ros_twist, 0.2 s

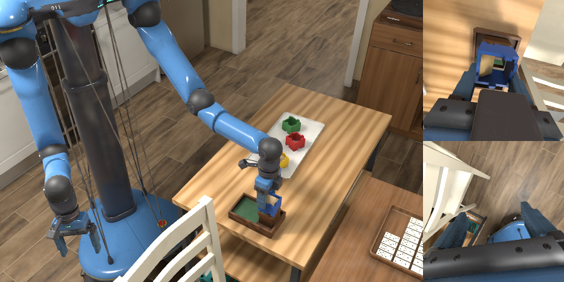R 525 -283 146, 23 -3 -97, -52 -85 -10, 94. L 667 315 124, -1 -1 -100, 39 -92 1, 57. Base. Camera 1397 -328 1201, -65 39 -65, 54 84 -4

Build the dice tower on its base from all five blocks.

right_twist: {linear: {x: 0.000, y: 0.000, z: 0.000}, angular: {x: 0.00, y: 0.00, z: 0.00}}
right_gripper: {position: 0.094}
left_twist: {linear: {x: 0.004, y: 0.001, z: -0.015}, angular: {x: 0.00, y: 0.00, z: 0.00}}
left_gripper: {position: 0.047}
cmd_vel: {linear: {x: 0.000, y: 0.000}, angular: {z: 0.00}}
